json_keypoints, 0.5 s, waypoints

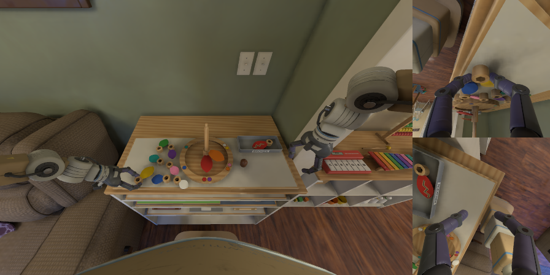R 369 -351 176, 0 0 -100, -93 -36 0, 50, tips 0 -34 146, 0 33 147. L 363 315 34, 24 -43 -87, 87 50 0, 28, tips 0 22 147, 0 -23 147. Base. Head 0 49. Camera 95 0 634, 66 0 -75, 0 -100 0
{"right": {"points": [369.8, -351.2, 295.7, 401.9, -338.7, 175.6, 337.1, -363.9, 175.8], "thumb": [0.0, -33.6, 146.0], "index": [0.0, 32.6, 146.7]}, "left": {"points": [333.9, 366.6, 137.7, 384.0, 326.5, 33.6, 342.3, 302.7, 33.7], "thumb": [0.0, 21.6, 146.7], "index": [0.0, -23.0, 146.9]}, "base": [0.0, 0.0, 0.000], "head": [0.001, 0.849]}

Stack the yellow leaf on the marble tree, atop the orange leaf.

{"right": {"points": [368.9, -350.8, 296.2, 401.2, -338.1, 176.1, 336.0, -363.4, 176.3], "thumb": [0.0, -33.2, 146.0], "index": [0.0, 32.9, 146.7]}, "left": {"points": [333.7, 366.5, 140.5, 376.6, 321.9, 36.6, 350.1, 306.9, 36.6], "thumb": [0.0, 4.7, 139.5], "index": [0.0, 1.3, 137.0]}, "base": [0.0, -0.1, 0.000], "head": [0.002, 0.848]}
